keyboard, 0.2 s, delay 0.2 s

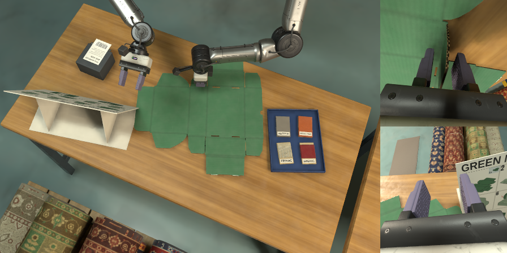R -215 1124 633, -26 41 -87, -96 1 29, 49. L 27 1400 808, 0 100 0, 5 0 100, 31. Base. Camera 1449, -1 92 39, 100 1 0

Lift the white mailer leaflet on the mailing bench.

R> w1 L> f1 x8
